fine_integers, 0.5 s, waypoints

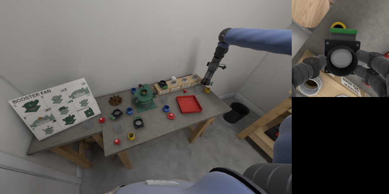R 822 -675 938, 0 1 -100, -74 67 1, 48, tips 0 -35 176, 15 36 178, -15 36 178. Base. Camera 136 -22 1536, 68 -10 -73, -16 -99 -1
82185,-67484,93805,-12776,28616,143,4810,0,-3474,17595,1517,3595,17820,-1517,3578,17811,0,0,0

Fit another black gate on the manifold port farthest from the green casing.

92920,-65415,95579,-4303,31038,50,3340,0,-1547,17029,1517,1980,17417,-1517,1967,17407,10,25,2
